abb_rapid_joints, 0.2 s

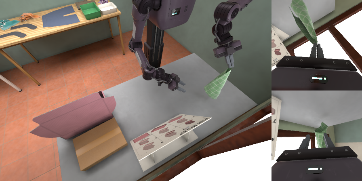R joints -12 7 11 102 -67 -24 6, 456 -108 166, 49 69 -52, -81 58 0, 49. L joints 106 19 -106 106 -84 -30 148, 550 70 374, 65 15 -74, 33 83 46, 2. Torso joints 872. Base. Camera 774 -606 885, -52 22 -83, 45 89 -4
T_ROB_R: MoveAbsJ [-11.5,7.1,10.9,101.8,-66.6,-24.2,6.0], vmax, fine, tool0;
T_ROB_R: g_MoveTo 48.8;
T_ROB_L: MoveAbsJ [106.0,18.5,-105.6,106.3,-83.6,-29.7,148.5], vmax, fine, tool0;
T_ROB_L: g_MoveTo 1.7;
Set_torso [871.6];
Set_base [0.0,0.0,0.0];

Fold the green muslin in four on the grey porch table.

T_ROB_R: MoveAbsJ [-9.4,7.5,10.4,99.3,-68.4,-21.7,5.2], vmax, fine, tool0;
T_ROB_L: MoveAbsJ [108.4,16.8,-108.4,105.6,-83.3,-27.0,155.0], vmax, fine, tool0;
T_ROB_L: g_MoveTo 0.1;
